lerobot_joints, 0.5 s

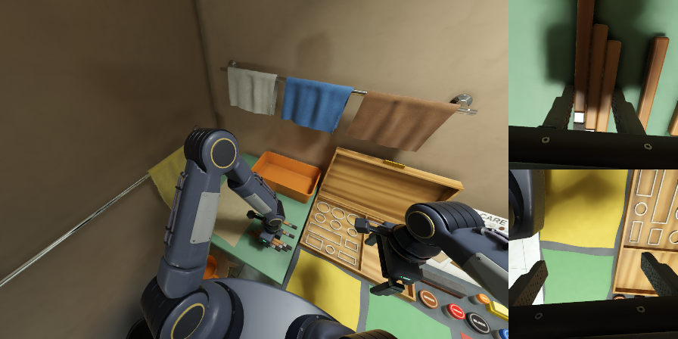R joints -21 -15 -9 127 -23 73 -66, 260 -242 252, 0 0 -100, 100 -7 0, 110. L joints -23 50 4 117 -47 30 -35, 355 35 13, 0 0 -100, 96 -26 0, 43. Torso joints 579. Base. Head 15 45. Camera 50 20 736, 68 18 -71, 26 -97 0
{"right_j1.pos": -20.9, "right_j2.pos": -15.1, "right_j3.pos": -9.4, "right_j4.pos": 127.5, "right_j5.pos": -22.9, "right_j6.pos": 73.0, "right_j7.pos": -66.4, "right_grip.pos": 100, "left_j1.pos": -22.5, "left_j2.pos": 50.5, "left_j3.pos": 4.4, "left_j4.pos": 117.2, "left_j5.pos": -47.0, "left_j6.pos": 30.0, "left_j7.pos": -35.1, "left_grip.pos": 39, "t1.pos": 579.3, "forward.pos": 0.0, "left.pos": 0.0, "turn_left.pos": 0.0, "pan.pos": 14.9, "tilt.pos": 45.1}

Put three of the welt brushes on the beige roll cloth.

{"right_j1.pos": -20.9, "right_j2.pos": -15.1, "right_j3.pos": -9.4, "right_j4.pos": 127.5, "right_j5.pos": -22.9, "right_j6.pos": 73.0, "right_j7.pos": -66.3, "right_grip.pos": 100, "left_j1.pos": -18.8, "left_j2.pos": 44.0, "left_j3.pos": 7.7, "left_j4.pos": 118.0, "left_j5.pos": -43.7, "left_j6.pos": 35.3, "left_j7.pos": -40.6, "left_grip.pos": 36, "t1.pos": 579.3, "forward.pos": -0.1, "left.pos": -0.2, "turn_left.pos": 0.0, "pan.pos": 15.1, "tilt.pos": 45.0}
